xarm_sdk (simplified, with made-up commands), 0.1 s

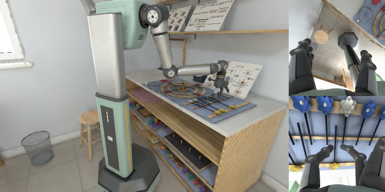R 381 -597 865, 10 -4 -99, 93 -35 10, 17, tips 0 -18 145, 23 102 130, 0 17 147, -23 102 129. L 411 329 1316, 0 0 -100, 0 -100 0, 126, tips 0 76 145, 23 -74 147, 0 -74 147, -23 -74 147. Base. Camera -792 -690 1308, 78 50 -38, 53 -85 -2
right.set_servo_cartesian([381.1, -597.2, 865.5, 174.0, -0.1, 69.5])
right.set_gripper_position(114)
right.move_thumb(0.0, -17.9, 144.7)
right.move_index(23.0, 102.1, 129.7)
right.move_middle(0.0, 16.6, 146.8)
right.move_ring(-23.0, 102.3, 129.1)
left.set_servo_cartesian([410.8, 329.1, 1315.6, -180.0, 0.1, 0.0])
left.set_gripper_position(850)
left.move_thumb(0.0, 75.7, 144.9)
left.move_index(23.0, -74.0, 146.6)
left.move_middle(0.0, -74.0, 146.6)
left.move_ring(-23.0, -74.0, 146.6)
base.move(0.0, 0.0, 0.0)

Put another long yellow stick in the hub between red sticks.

right.set_servo_cartesian([367.7, -616.1, 856.7, 173.8, 0.4, 62.5])
right.move_thumb(0.0, -17.6, 144.6)
right.move_index(23.0, 102.1, 130.1)
right.move_middle(0.0, 16.8, 146.7)
right.move_ring(-23.0, 102.4, 129.0)
left.set_servo_cartesian([410.9, 329.3, 1315.5, -179.9, 0.2, 0.0])
base.move(0.2, 0.0, 0.0)
